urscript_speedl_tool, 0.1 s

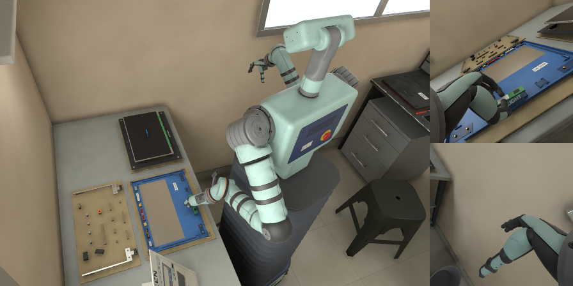R 296 943 1352, 0 100 0, -59 0 81, 81, tips 13 -10 103, 18 89 104, 3 90 105. L 13 1158 717, -13 95 29, 93 1 38, 2, tips 15 -28 90, 16 -48 92, 5 -37 56. Base. Camera 2005, 7 73 68, 100 -9 0

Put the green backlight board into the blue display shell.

speedl(in_tool([0.000, 0.000, 0.000, 0.00, 0.00, 0.00]), a=5) # right
rq_move(0) # right
set_thumb([0.000, 0.000, 0.000]) # right
set_index([0.000, 0.000, 0.000]) # right
set_middle([0.000, 0.000, 0.000]) # right
speedl(in_tool([-0.001, 0.002, 0.004, 0.00, 0.00, 0.00]), a=5) # left
rq_move(254) # left
set_thumb([0.000, 0.000, 0.000]) # left
set_index([0.000, 0.000, 0.000]) # left
set_middle([0.000, 0.000, 0.000]) # left
set_base([0.000, 0.000, 0.00])
